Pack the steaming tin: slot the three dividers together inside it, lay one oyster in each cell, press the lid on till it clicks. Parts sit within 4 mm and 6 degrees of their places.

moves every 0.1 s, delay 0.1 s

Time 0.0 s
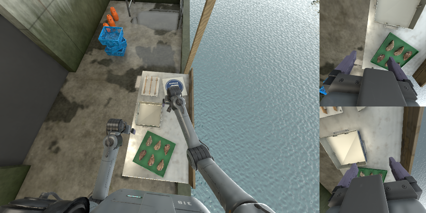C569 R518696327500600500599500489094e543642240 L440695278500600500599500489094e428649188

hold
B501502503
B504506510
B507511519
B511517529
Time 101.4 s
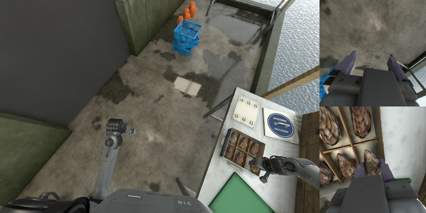C568 R659704225518598490585479452044e641568196 L441691279500600500600500490094e430646189

R500519500
R500516500
R500509500
R500502500
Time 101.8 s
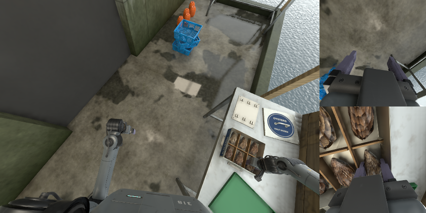C568 R659711225518598490585479452044e641576197 L441691279500600500600500490094e430646189

R500500500
hold
R500500500500500500510
R500500500500500500504
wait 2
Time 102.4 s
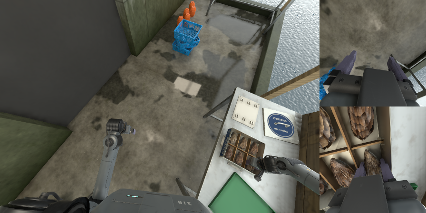C568 R659711225518598490585479452046e641577197 L441691279500600500600500490094e430646189

hold
hold
hold
hold
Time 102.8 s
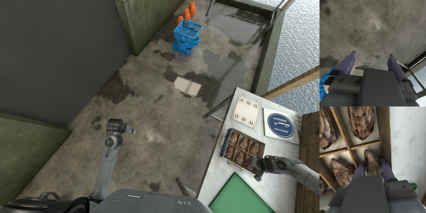C568 R659711225518598490585479452048e641577197 L441691279500600500600500490094e430646189

R500489500
R500476500
R500465501
R496460502501500502500
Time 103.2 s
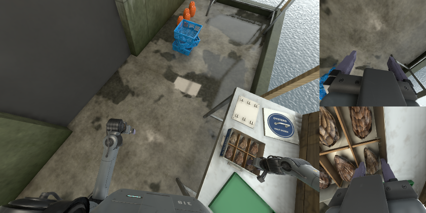C568 R659704225518598490585479452048e641572197 L441691279500600500600500490094e430646189

R486468508504500506500
R477481513506500510500
R475492514505500511500
R481498511504500509500
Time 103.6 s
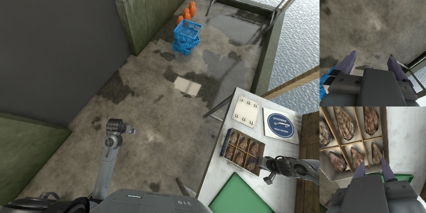C568 R652692229508600496587491451048e641558195 L441691279500600500600500490094e430646189

R488500508503500506500
R492500504502500503500
R496500502
hold
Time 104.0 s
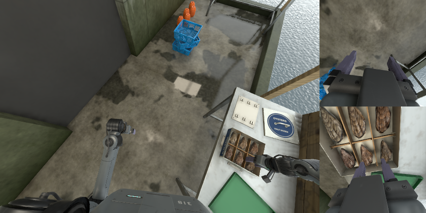C568 R646692232501600500587499451048e641557195 L441691279500600500600500490094e430646189

hold
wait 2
B497497504
B492492509
B487487516
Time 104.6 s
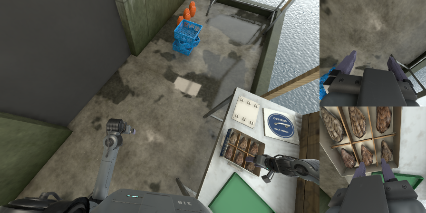C568 R647692232500600500587500451048e642557195 L440691278500600500600500491094e430646189

B482481522
B476476528
B472471534
B468466540
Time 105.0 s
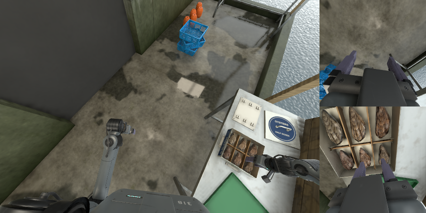C568 R642695231501600500587499451048e637560194 L436694276500600500600500491094e427649186

B465462544
B461459548
B458456552
B456453555
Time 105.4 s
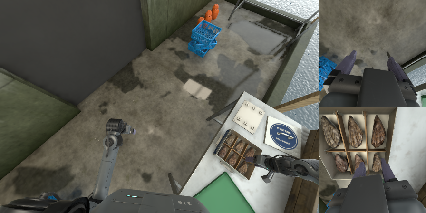C568 R651695234501600500588499453048e647559198 L444693276500600500600500493094e436648186

B455450557
B454449559
B453448560
B453448560
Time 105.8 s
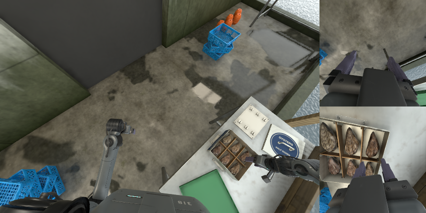C569 R649697229501600500588499452048e644561193 L442695274500600500600500491094e433650184

B454449559
B455450557
B456452555
B458455553
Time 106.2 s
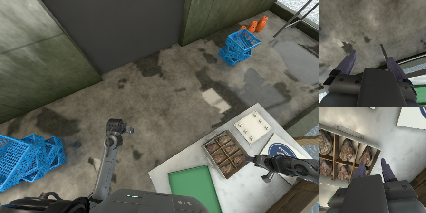C569 R647694229501600500587499451048e642559192 L441693274500600500600500491094e431647185

B460458550
B463461545
B467465540
B472470536
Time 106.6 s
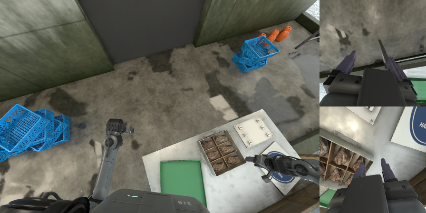C569 R655694233501600500588499452048e650559197 L448693276500600500600500492094e439648187

B476475531
B480480524
B485485518
B490490512
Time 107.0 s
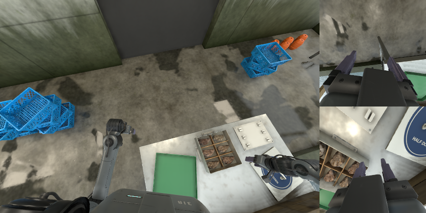C568 R648694229501600500587499451048e643559193 L442693276500600500600500490094e432648186

hold
hold
hold
hold
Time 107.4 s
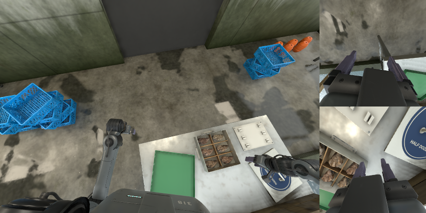C569 R648695230501600500587499451048e642559194 L442693277500600500600500490094e431648188

hold
R500500500
hold
hold
R508500497500496500503
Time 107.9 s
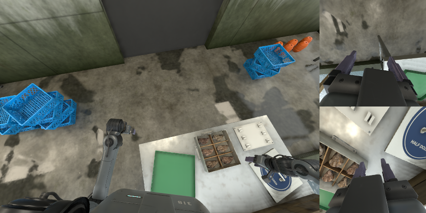C569 R648695230501600500587499451048e642560194 L442693277500600500600500490094e431648187

R517500493500491500500
R525499490500487500500
R530499489500484500500
R533499487500483500500
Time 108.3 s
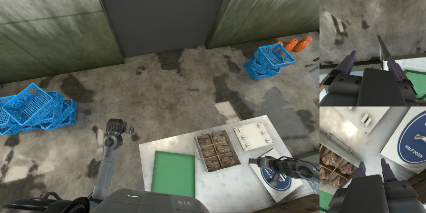C569 R654695228500600500592499462050e642559194 L442693277500600500600500490094e431648187

R533499487500483500500
R533500487500482500500
R533500487500482500500
R533500486500483500500
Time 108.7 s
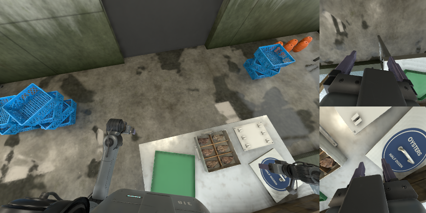C569 R669694222500600500599500488051e642559194 L442693277500600500600500490094e431648187

R534499486500483500500
R533500487500482500500
R533500488500482500500
R532500487500483500500
